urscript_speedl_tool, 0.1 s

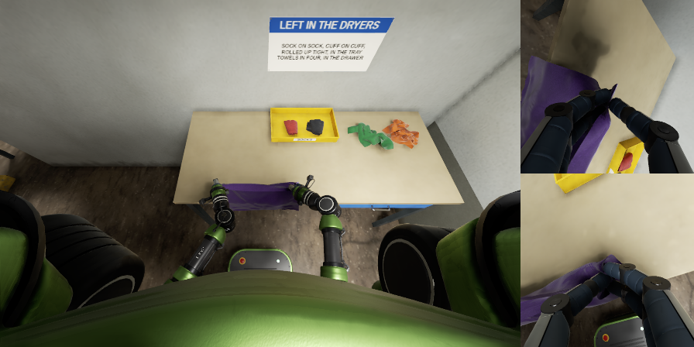R 172 822 346, -3 80 60, 95 20 -22, 0, tips 0 -5 146, 12 5 147, -12 5 147. L -196 822 347, -22 76 61, -27 -65 72, 0, tips 0 10 147, 12 -4 147, -12 -7 148. Base. Head 0 63. Camera 1814, 0 89 45, 100 0 0

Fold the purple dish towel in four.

speedl(in_tool([0.057, -0.018, 0.092, 0.00, 0.00, 0.00]), a=5) # right
rq_move(255) # right
set_thumb([0.000, 0.000, 0.000]) # right
set_index([0.000, 0.000, 0.000]) # right
set_middle([0.000, 0.000, 0.000]) # right
speedl(in_tool([-0.034, 0.044, 0.088, 0.00, 0.00, 0.00]), a=5) # left
rq_move(255) # left
set_thumb([0.000, 0.000, 0.000]) # left
set_index([0.000, 0.000, 0.000]) # left
set_middle([0.000, 0.000, 0.000]) # left
set_base([0.000, 0.000, 0.00])
set_head([0.00, 0.00])
